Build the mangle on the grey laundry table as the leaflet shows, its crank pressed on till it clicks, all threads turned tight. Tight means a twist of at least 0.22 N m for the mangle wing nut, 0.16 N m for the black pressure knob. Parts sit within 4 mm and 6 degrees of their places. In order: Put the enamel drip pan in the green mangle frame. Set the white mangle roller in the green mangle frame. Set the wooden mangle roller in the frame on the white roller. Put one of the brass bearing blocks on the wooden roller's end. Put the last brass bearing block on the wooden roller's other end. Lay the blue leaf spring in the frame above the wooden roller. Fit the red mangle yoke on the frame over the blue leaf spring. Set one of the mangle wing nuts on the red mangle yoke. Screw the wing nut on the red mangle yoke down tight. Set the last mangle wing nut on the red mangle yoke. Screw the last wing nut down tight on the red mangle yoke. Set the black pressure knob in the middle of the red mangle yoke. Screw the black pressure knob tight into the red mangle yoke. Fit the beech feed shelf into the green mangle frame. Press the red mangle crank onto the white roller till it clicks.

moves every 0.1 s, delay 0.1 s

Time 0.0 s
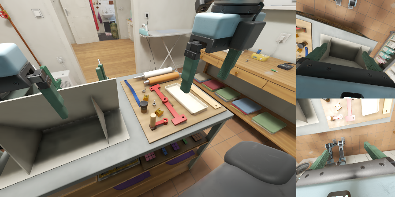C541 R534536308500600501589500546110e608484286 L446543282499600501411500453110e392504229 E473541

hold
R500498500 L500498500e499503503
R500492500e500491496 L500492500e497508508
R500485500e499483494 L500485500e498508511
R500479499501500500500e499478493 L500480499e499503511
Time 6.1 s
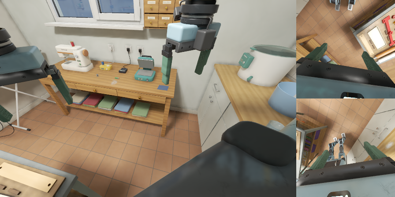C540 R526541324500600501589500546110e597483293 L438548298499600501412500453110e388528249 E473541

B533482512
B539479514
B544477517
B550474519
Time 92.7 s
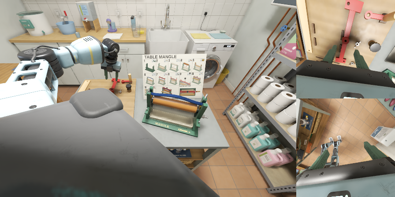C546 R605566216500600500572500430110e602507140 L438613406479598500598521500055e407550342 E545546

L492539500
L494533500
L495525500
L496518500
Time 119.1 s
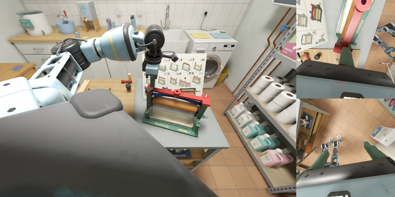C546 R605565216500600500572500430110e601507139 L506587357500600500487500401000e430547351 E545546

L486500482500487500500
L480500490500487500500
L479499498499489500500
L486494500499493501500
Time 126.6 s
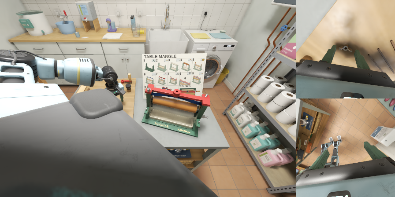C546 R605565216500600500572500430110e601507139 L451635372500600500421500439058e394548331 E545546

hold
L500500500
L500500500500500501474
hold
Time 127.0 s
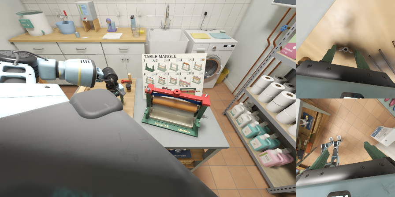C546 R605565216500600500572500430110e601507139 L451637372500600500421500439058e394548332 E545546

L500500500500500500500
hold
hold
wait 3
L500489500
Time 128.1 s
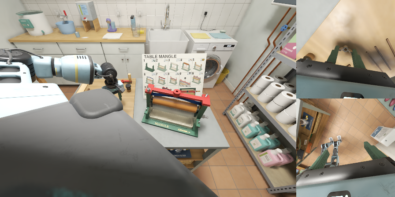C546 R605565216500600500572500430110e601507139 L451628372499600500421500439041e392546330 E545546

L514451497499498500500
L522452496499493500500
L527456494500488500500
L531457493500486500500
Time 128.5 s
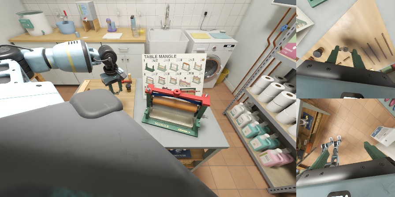C546 R605565216500600500572500430110e601507139 L457607371500600500424499435041e392544330 E545546

L533459493500487500500
L535461493500488500500e527503522
L536463492500488500500e531498522
L539465491500488500500
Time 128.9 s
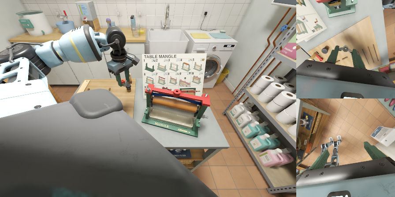C546 R605565216500600500572500430110e601507139 L471588368500600500438500421041e401546337 E545546

L542471490500488500500
L546477490500486500500
L549481489500483500500
L551487489500480500500e546489515
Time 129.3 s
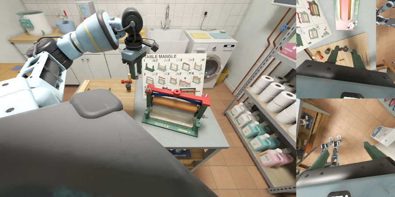C546 R605565216500600500572500430110e601507139 L489575364500600500455500411041e418545347 E545546

L551494489500479500500e544486511
L552499488500479500500e545486508
L552504488500480500500e544488505
L552504488500480499500
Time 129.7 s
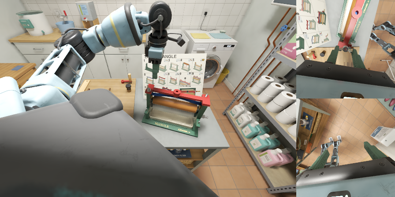C546 R605565216500600500572500430110e601507139 L512572359499600500484499401041e438540353 E545546

L552505488500481499500
L552506488501481500500
L552506488501481500500
L552506488500481499500
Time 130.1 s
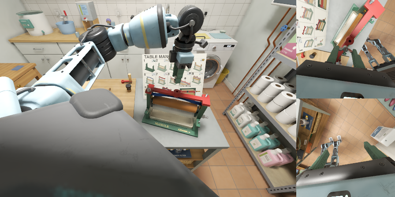C546 R605565216500600500572500430110e601507139 L535574354499600500513500401041e460538353 E545546

L551506488500481499500
L549505489501482500500
L546505490501484500500
L536507492501487499500
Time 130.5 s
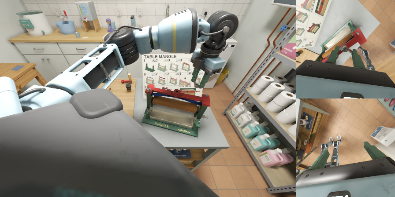C546 R605565216500600500572500430110e601507139 L557577349500600500541500409041e482537348 E545546

L524511495500491499500
L512513498500495500500
L505512499
L501507500
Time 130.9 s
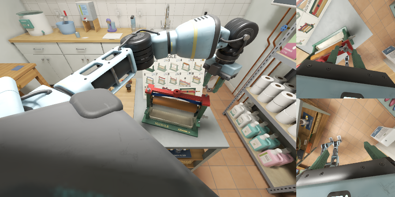C546 R605565216500600500572500430110e601507139 L569581347500600500554500416041e493539343 E545546

hold
hold
hold
L499501500
L499502499499500500500
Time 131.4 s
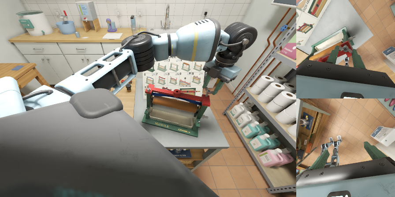C546 R605565216500600500572500430110e601507139 L569583346500600500554500416041e493540343 E545546

L499503499
L500502500
L500503500
L500504500
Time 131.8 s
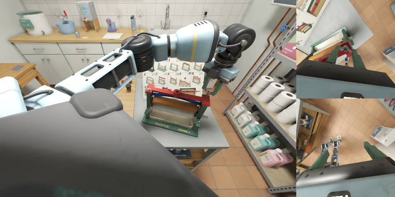C546 R605565216500600500572500430110e601507139 L569584346500600499554500416041e492540343 E545546

L500505500
L500505500
L500506500
L500505500
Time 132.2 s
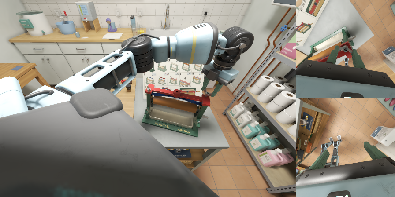C546 R605565216500600500572500430110e601507139 L569586346500600499554500416041e492541343 E545546

hold
L500500500
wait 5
L500500501500523500500
L500500501500546500500
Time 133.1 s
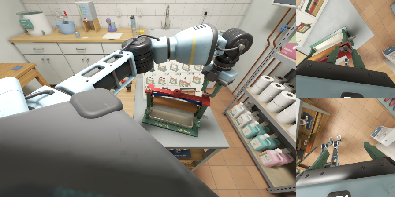C546 R605565216500600500572500430110e601507139 L569587346500600499554500416041e492542343 E545546

L500500501500554500500
L500500501500553500500
L500500501500554500500
L500500501500554500500
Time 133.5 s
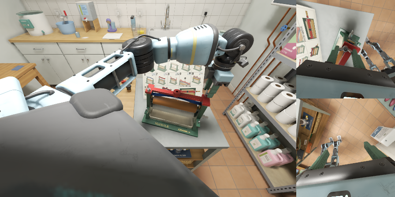C546 R605565216500600500572500430110e601507139 L569587346499600500483500401041e493542343 E545546

L500500501499555500500
L500500501499555500500
L500500501499554500500
L500500501500554500500
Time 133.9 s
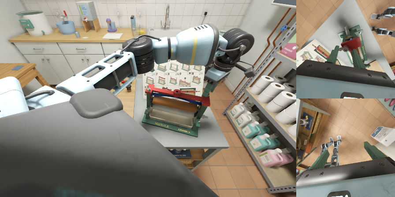C546 R605565216500600500572500430110e601507139 L569587346499600501416499446041e493542343 E545546

L500500501500555500500
L500500501500554500500
L500500501500554500500
L500500501500550500511
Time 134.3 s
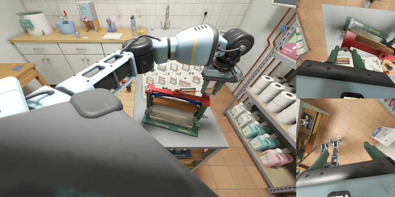C546 R605565216500600500572500430110e601507139 L569587346499600502403499524041e493542343 E545546

L500500501500531500500
L500500500500511500500
L501500499500502500500
L500499499
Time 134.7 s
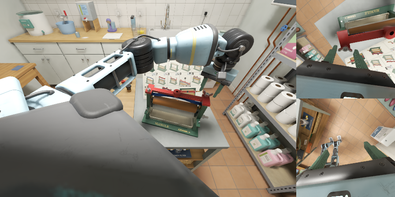C546 R605565216500600500572500430110e601507139 L569587346500600502425499566052e492542343 E545546

L500493500
L500487501500500500460
L504489505500500500460
L508496509500500500460
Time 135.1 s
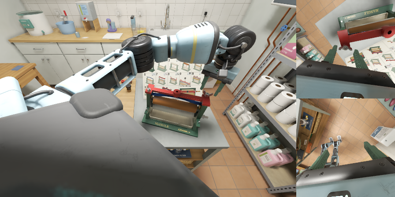C546 R605565216500600500572500430110e601507139 L569584347500600502425499567048e493540343 E545546

L510500510500500500467
L508501509
L504501505
L501502501
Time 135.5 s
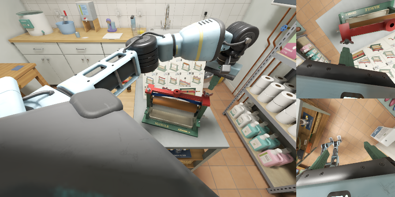C546 R605565216500600500572500430110e601507139 L572583350500600502425499567000e496539340 E545546

L500507500
L500510500
L500507500
L500503500
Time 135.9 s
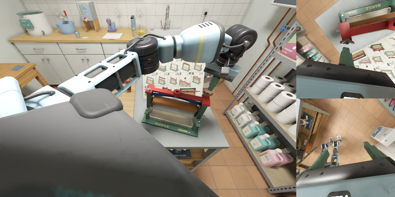C546 R605565216500600500572500430110e601507139 L573585351500600502425499567000e497541340 E545546

hold
hold
L504500490499494500500
L506500481499489500500
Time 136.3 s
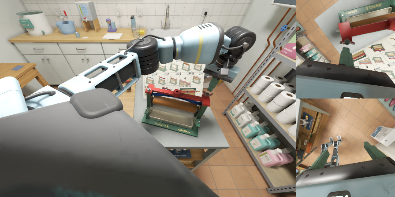C546 R605565216500600500572500430110e601507139 L573586351500600502425499566000e497541340 E545546

L500500477500487500500
L491500480500487500500
L483500485499488500500
L478500494500487500500
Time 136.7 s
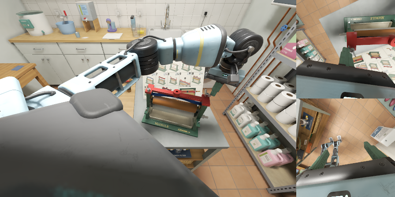C546 R605565216500600500572500430110e601507139 L573586342500600501415499552000e496542341 E545546

L479500505500487500500
L482500514499487501500
L490500521499487501500
L500501523500487500500
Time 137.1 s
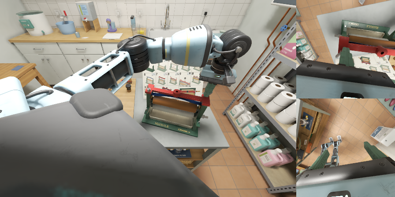C546 R605565216500600500572500430110e601507139 L564586343500600501406500534000e488542346 E545546

L510501520501487500500
L518501515501487500500
L522500504500488500500
L522500495500487500500
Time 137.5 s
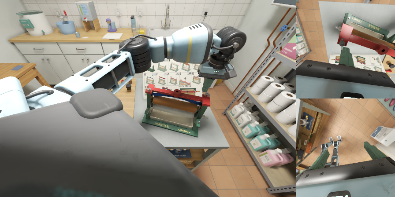C546 R605565216500600500572500430110e601507139 L567587351499600501401499515000e492542343 E545546

L518500485501487500500
L510500479501487500500
L499499478500488499500
L490500479500488499500
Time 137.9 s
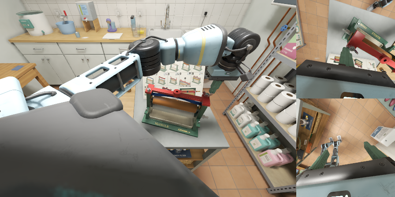C546 R605565216500600500572500430110e601507139 L574587347499600501400499495000e498542339 E545546

L481500487500487500500
L477500496499487500500
L478500506499487500500
L484500515500487500500
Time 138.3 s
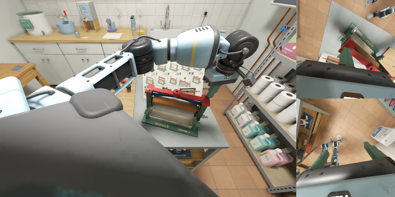C546 R605565216500600500572500430110e601507139 L568587341500600501403500477000e491543344 E545546

L493501521500488501500
L502501524500487501500
L512501520500487500500
L519500512500487500500
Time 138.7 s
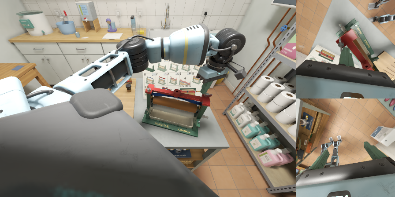C546 R605565216500600500572500430110e601507139 L564587349499600500409499458000e488543345 E545546

L522500502501487500500
L522500492501488500500
L515500483500488500500
L507500478500488499500
